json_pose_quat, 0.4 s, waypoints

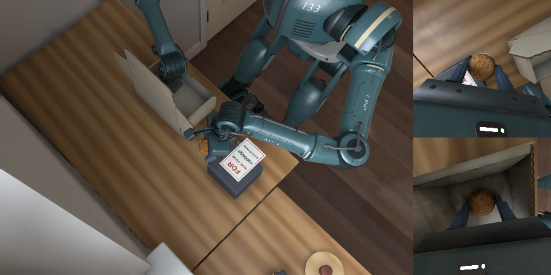R 455 -166 27, 0 -25 -97, -100 1 0, 58. L 524 97 122, 18 -16 -97, -67 -74 0, 59. Base. Camera 808 377 1239, -25 -25 -93, -72 70 0
{"right": {"position": [0.455, -0.166, 0.027], "rotation": [0.091, 0.698, -0.704, 0.089], "gripper": 0.058}, "left": {"position": [0.524, 0.097, 0.122], "rotation": [0.043, 0.927, -0.355, 0.116], "gripper": 0.059}, "base": [0.000, 0.000, 0.000]}

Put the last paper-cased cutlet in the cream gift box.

{"right": {"position": [0.454, -0.166, 0.019], "rotation": [0.090, 0.699, -0.704, 0.090], "gripper": 0.057}, "left": {"position": [0.524, 0.097, 0.123], "gripper": 0.058}}
